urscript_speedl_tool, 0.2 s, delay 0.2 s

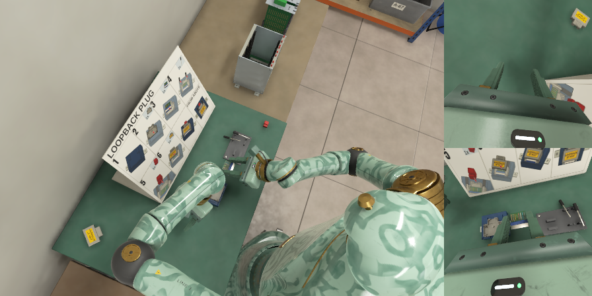R 117 986 331, -70 65 29, 38 0 93, 36. L -42 1003 158, -39 82 -42, -74 -1 68, 57. Base. Camera 1075, 8 93 37, 100 -9 0

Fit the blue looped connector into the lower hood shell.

speedl(in_tool([-0.025, -0.128, 0.040, 0.00, -0.33, -0.02]), a=5) # right
rq_move(195) # right
speedl(in_tool([0.180, 0.091, 0.130, -0.24, 0.00, 0.30]), a=5) # left
rq_move(123) # left
set_base([0.000, 0.000, 0.00])
